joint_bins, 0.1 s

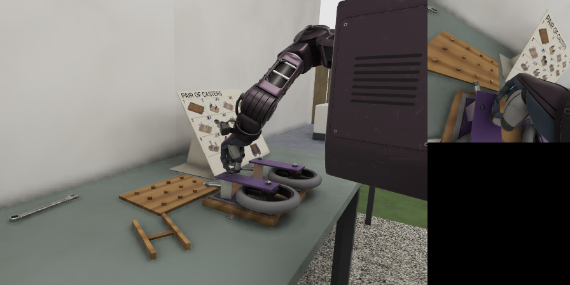R joints 106 24 -126 129 51 -79 129, 436 -58 77, 0 0 -100, 97 -26 0, 4, tips 15 27 90, 16 48 93, 5 38 53, -9 36 47, -18 35 43. Torso joints 640. Base. Camera -88 435 307, 75 -63 -21, -64 -77 1

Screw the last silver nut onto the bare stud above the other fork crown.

132 132 121 131 117 143 114 35 128 127 128 128 131 128 128 128 129 128 128 128 128 128 128 129 128 128 128
